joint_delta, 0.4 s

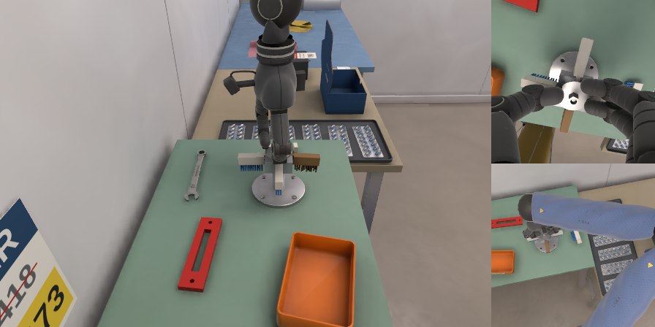R joints -17 132 16 126 -60 27 -113, 573 -445 980, 1 1 -100, -19 -98 -1, 23, tips 0 -23 159, 15 18 159, -15 26 161. Torso joints 540. Base. Camera 767 70 1360, -20 -78 -59, -96 29 -5

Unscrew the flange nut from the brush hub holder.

R496475522500464493950498t500500500i500502501m500494500
